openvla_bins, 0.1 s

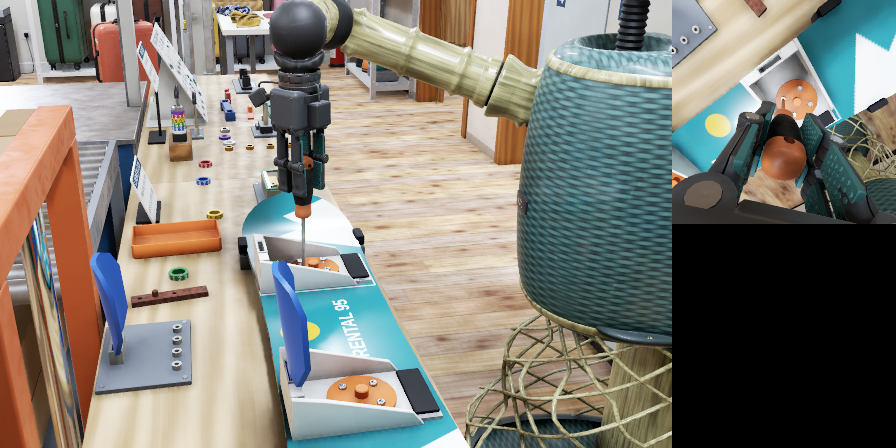R -54 -71 1130, 0 92 40, 64 -31 70, 31. Base. Camera 600, 0 -92 -39

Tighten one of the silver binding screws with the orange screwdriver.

128 128 128 128 165 143 49 128 128 128
